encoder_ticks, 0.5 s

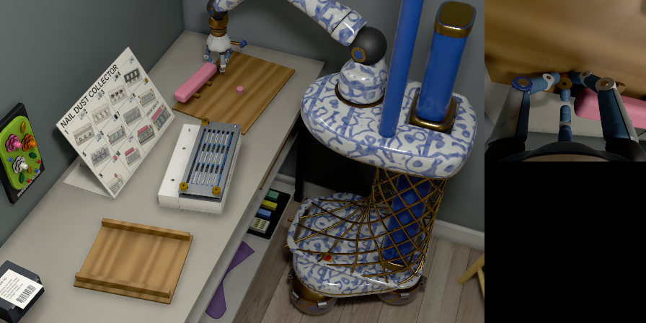R joints 14 63 -3 72 2 44 -84, 613 -156 27, 1 -2 -100, 38 93 -1, 19, tips 0 -18 146, 15 9 146, -15 9 145. Torso joints 580. Base. Camera -219 1583 1462, 28 -65 -71, -92 -39 -1
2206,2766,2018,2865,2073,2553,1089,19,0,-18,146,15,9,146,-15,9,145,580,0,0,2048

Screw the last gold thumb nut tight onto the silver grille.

2202,2680,2029,2927,2059,2575,989,4,0,-7,140,1,1,138,-2,2,138,582,0,0,2048
